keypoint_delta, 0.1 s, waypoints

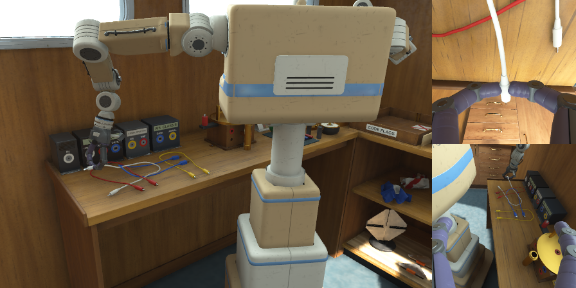R 312 111 1329, -82 44 -36, -44 -11 89, 126, tips 0 -74 146, 0 74 147. L -409 491 1055, -24 94 -24, 70 0 -71, 5, tips 0 12 129, 0 -10 130. Base. Camera 562, 1 35 94, 100 -2 0

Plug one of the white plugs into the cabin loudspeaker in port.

R500500500 L497497500489500507499500502t500490494i500517490 B500500499
